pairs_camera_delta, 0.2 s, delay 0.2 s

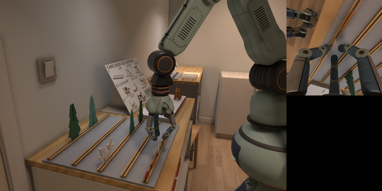R 55 138 712, 0 96 28, -95 -10 31, 21, tips 0 -18 147, 16 10 147, -16 9 147. Base. Camera 422, 0 -96 -29

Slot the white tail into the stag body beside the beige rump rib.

position x=-1 y=+26 z=+10 grip=-6 thumb thumb_x=+0 thumb_y=+5 thumb_z=+0 index index_x=-4 index_y=-3 index_z=+0 middle middle_x=+4 middle_y=-3 middle_z=+0 | base forward=+0 left=+0 turn_left=+0.0
